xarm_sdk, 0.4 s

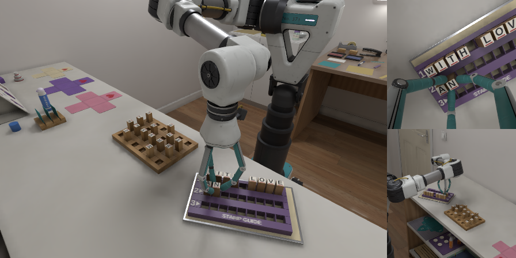R 616 35 55, 1 1 -100, 57 82 1, 20, tips 0 -16 200, 14 8 200, -15 8 200. Base. Camera 950 221 477, -66 -51 -56, -61 79 0
arm.set_servo_cartesian([616.1, 34.9, 54.8, 179.3, 0.0, 145.6])
arm.set_gripper_position(95)
arm.move_thumb(0.0, -15.7, 199.5)
arm.move_index(13.9, 8.2, 199.8)
arm.move_middle(-14.5, 8.1, 200.3)
base.move(0.0, 0.0, 0.0)

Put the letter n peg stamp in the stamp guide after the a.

arm.set_servo_cartesian([616.1, 34.9, 54.9, 179.3, 0.0, 145.6])
arm.set_gripper_position(129)
arm.move_thumb(0.0, -20.0, 199.7)
arm.move_index(17.5, 10.5, 199.8)
arm.move_middle(-17.0, 9.4, 199.7)
base.move(-0.1, 0.1, 0.0)
